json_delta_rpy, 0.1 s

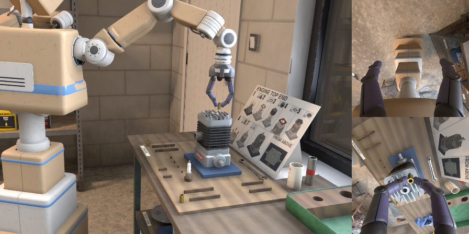R 38 -745 245, 0 0 -100, 5 -100 0, 7, tips 0 -12 146, 0 12 146. L 282 -30 212, 0 0 -100, 0 -100 0, 126, tips 0 75 146, 0 -74 147. Base. Camera -1214 -787 529, 95 15 -27, 17 -98 4

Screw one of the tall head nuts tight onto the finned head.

{"right": {"position": {"x": 0.1, "y": -0.1, "z": -2.5}, "grip": 0.00}}
